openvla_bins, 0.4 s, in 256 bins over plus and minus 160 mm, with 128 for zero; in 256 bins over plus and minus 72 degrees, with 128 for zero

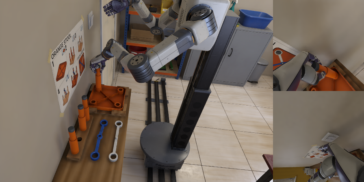R -126 -493 1071, -1 51 -86, -94 28 18, 96, tips 15 -12 123, 21 106 124, 4 106 125, -13 107 122, -28 104 102. L -244 -125 1188, -11 78 61, 97 22 -10, 16, tips 24 -31 123, 23 -66 125, 6 -59 124, -10 -42 56, -22 -42 51. Base. Camera 839, 10 -78 -62

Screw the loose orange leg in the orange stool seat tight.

128 128 128 128 128 128 255 128 128 128 128 128 128 128 128 128 128 128 128 128 128 128 127 128 128 124 160 153 1 128 128 128 128 128 128 128 128 128 128 128 128 128 128 128 128 128 128
